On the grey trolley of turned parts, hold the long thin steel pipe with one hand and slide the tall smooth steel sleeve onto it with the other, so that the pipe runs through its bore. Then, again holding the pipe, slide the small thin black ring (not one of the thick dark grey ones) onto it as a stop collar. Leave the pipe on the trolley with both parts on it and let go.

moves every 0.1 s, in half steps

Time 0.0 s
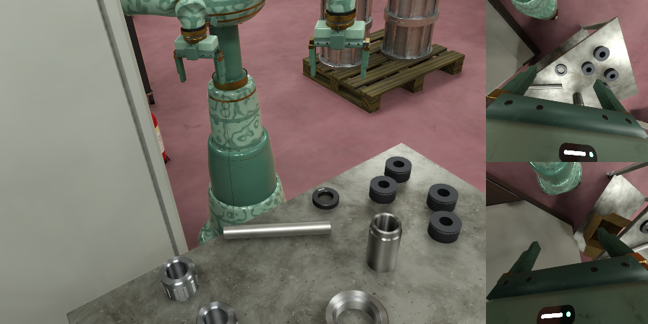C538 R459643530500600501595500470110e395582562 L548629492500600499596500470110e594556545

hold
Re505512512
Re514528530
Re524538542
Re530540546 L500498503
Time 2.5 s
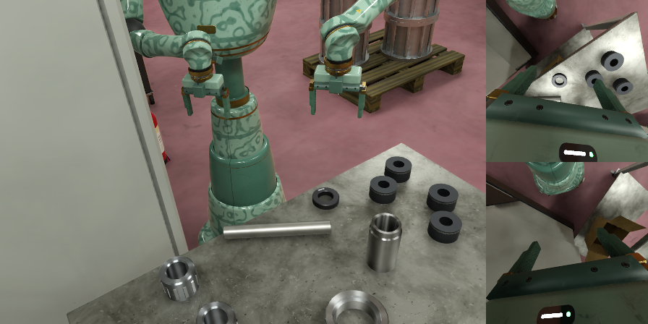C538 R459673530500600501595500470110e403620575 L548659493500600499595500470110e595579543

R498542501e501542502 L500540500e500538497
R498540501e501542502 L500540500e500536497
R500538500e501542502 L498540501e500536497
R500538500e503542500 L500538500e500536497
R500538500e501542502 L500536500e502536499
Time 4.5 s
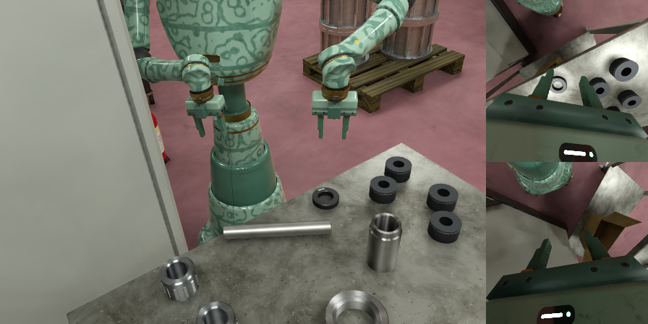C538 R461687526512599492593486465064e402644578 L544671487498600503599502485050e594599539

R516454466481514474500 L468440459509466505500
R516452463480514472500 L468438459509466505500
R516450463480514470500 L468438459509466505500
R516446463480512470500 L467438457508464504500
R516446463480510470500 L467438457508464504500
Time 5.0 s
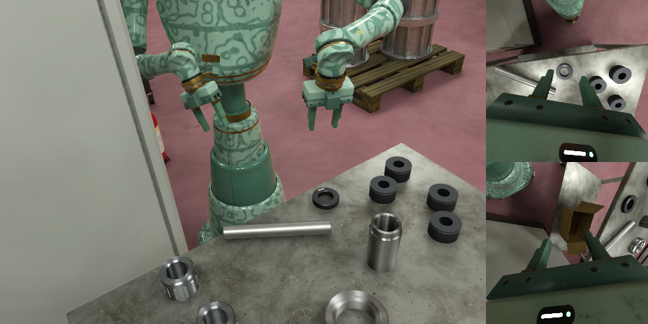C538 R465673515535589472580456459064e398645580 L535654476491599510598507519050e587600528

R518446462480508470500 L467438457509464505500
R518444462480508470500 L467438457509464505500
R516444463482506468500 L467438457508464504500
R516442463480504467500 L466436455508464504500
R515442464480504467500 L467438457509466505500
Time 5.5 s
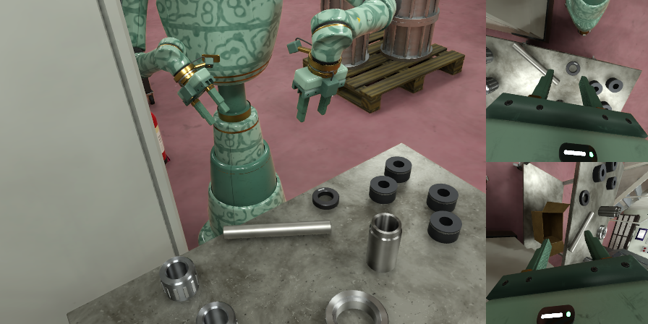C538 R470658505557569455560428465064e397645582 L526637464483597514586508551050e577595517

R515440464480502467500 L467436457509466505500
R515440464482500466500 L467436457507464505500
R515442464483498467500 L466438455507464505500
R516440466482498468500 L466438455509464505500
R515438467480496467500 L466436455509464505500
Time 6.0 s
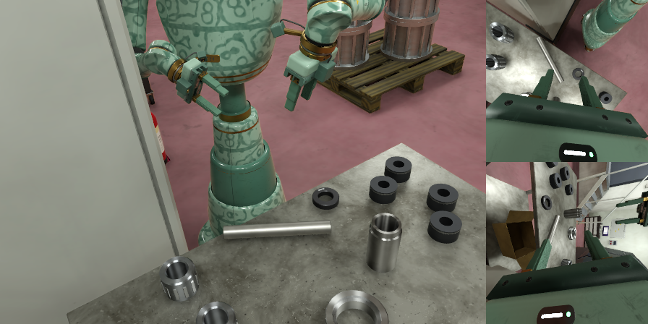C538 R474642495575540447534408479064e397645581 L517619451473595515563506577050e566586507

R515440467482494466500 L466436455507466505500
R515438467483492467500 L466436455507466505500
R514440470483492470500 L469440456508466504500
R512446474483492473500e513494481 L470444457508468504500
R509454480485492476500e516496484 L475452466505472503500
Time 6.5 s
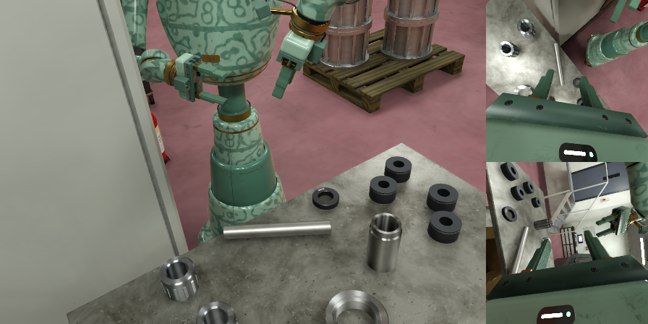C538 R478627487585511448510401494064e399643576 L509604441465593513538501592050e551573500

R506466485489494480500 L481464477503480503500
R504480492494496489500 L490480485501488502500
L496490493
hold
hold
hold
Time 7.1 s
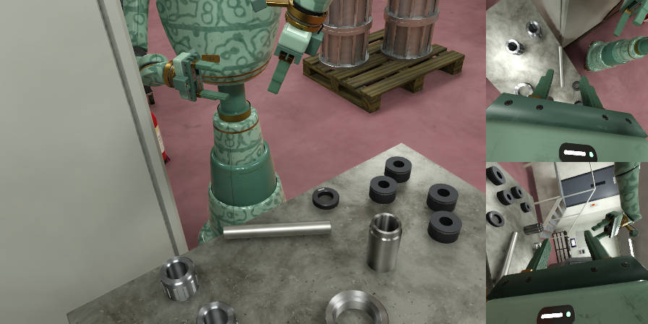C538 R479622485587501451500400499064e401642574 L506599437463592511528500596050e544569498

hold
hold
R500502500 L500504503
R500510500e492508496 L500510503e500516500
R501518502e486518496 L500518500e499524498
R498526501e486526496 L500528500e499528498
